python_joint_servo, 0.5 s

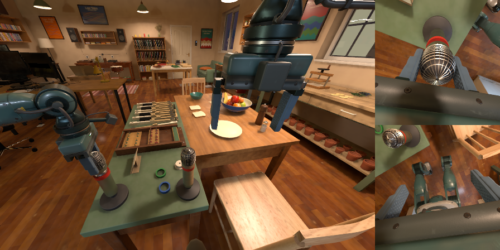R joints 137 32 -97 104 -47 98 -107, 339 -97 375, 0 0 -100, 0 -100 0, 110. L joints 128 70 -119 121 -76 90 162, 370 307 195, 1 -1 -100, -91 -42 0, 50. Torso joints 354. Base. Camera 119 5 504, 85 5 -53, 6 -100 0
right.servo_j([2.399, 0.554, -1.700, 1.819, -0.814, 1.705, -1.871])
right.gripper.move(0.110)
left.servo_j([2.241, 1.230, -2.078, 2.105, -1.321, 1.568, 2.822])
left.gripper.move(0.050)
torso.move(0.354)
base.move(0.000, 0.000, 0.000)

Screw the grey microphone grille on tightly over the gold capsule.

right.servo_j([2.398, 0.552, -1.700, 1.817, -0.814, 1.706, -1.872])
left.servo_j([2.212, 1.236, -2.089, 2.113, -1.349, 1.540, 2.822])
left.gripper.move(0.040)
